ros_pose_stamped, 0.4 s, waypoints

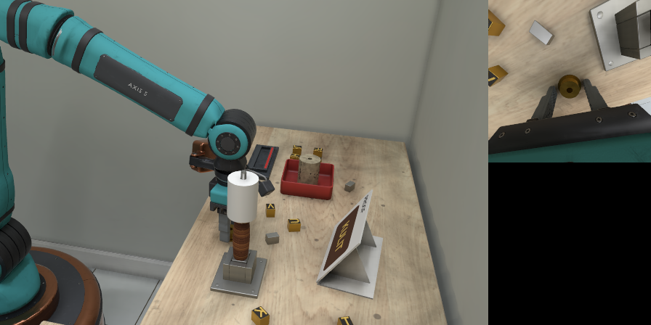R 634 -204 19, 0 0 -100, -52 -85 0, 51. Camera 510 -1026 614, 16 87 -46, 99 -16 3
pose: {position: {x: 0.6338, y: -0.2037, z: 0.0188}, orientation: {x: 0.963, y: -0.269, z: 0.001, w: 0.001}}
gripper: {position: 0.0505}

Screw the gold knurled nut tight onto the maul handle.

pose: {position: {x: 0.6340, y: -0.2032, z: 0.0188}, orientation: {x: 0.963, y: -0.269, z: -0.003, w: 0.001}}
gripper: {position: 0.0105}
